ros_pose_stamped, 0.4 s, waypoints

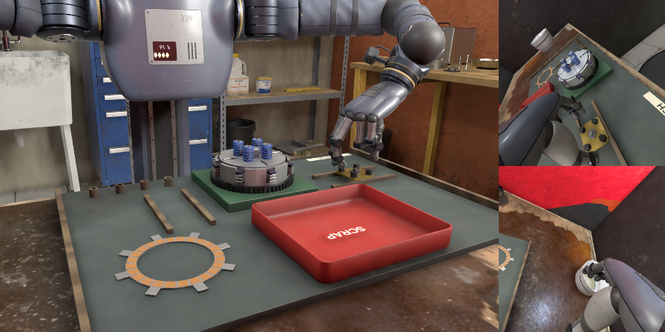R 461 -345 297, 0 0 -100, 92 -39 0, 96, tips 15 -12 123, 21 106 124, 4 106 125, -13 107 122, -28 104 102. L 476 232 52, 0 0 -100, -6 100 0, 64, tips 15 -7 125, 24 -86 126, 6 -86 126, -10 -40 66, -21 -39 59. Camera 1061 -232 268, -87 38 -31, 40 92 2
right_pose: {position: {x: 0.4611, y: -0.3455, z: 0.2969}, orientation: {x: 0.832, y: 0.554, z: 0.001, w: 0.000}}
right_gripper: {position: 0.0960}
right_thumb: {thumb_x: 0.0150, thumb_y: -0.0120, thumb_z: 0.1231}
right_index: {index_x: 0.0211, index_y: 0.1056, index_z: 0.1242}
right_middle: {middle_x: 0.0040, middle_y: 0.1063, middle_z: 0.1253}
right_ring: {ring_x: -0.0125, ring_y: 0.1067, ring_z: 0.1216}
right_little: {little_x: -0.0281, little_y: 0.1044, little_z: 0.1022}
left_pose: {position: {x: 0.4762, y: 0.2319, z: 0.0522}, orientation: {x: 0.030, y: -1.000, z: 0.002, w: 0.000}}
left_gripper: {position: 0.0638}
left_thumb: {thumb_x: 0.0152, thumb_y: -0.0074, thumb_z: 0.1247}
left_index: {index_x: 0.0237, index_y: -0.0863, index_z: 0.1256}
left_middle: {middle_x: 0.0064, middle_y: -0.0860, middle_z: 0.1257}
left_ring: {ring_x: -0.0098, ring_y: -0.0404, ring_z: 0.0659}
left_little: {little_x: -0.0213, little_y: -0.0388, little_z: 0.0595}

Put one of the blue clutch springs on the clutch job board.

right_pose: {position: {x: 0.4612, y: -0.3457, z: 0.2964}, orientation: {x: 0.832, y: 0.554, z: 0.001, w: 0.000}}
left_pose: {position: {x: 0.4764, y: 0.2320, z: 0.0513}, orientation: {x: 0.032, y: -0.999, z: 0.005, w: 0.000}}
left_gripper: {position: 0.0676}
left_thumb: {thumb_x: 0.0151, thumb_y: 0.0118, thumb_z: 0.1234}
left_index: {index_x: 0.0159, index_y: -0.1030, index_z: 0.1243}
left_middle: {middle_x: 0.0059, middle_y: -0.0440, middle_z: 0.0785}
left_ring: {ring_x: -0.0099, ring_y: -0.0406, ring_z: 0.0661}
left_little: {little_x: -0.0208, little_y: -0.0386, little_z: 0.0596}
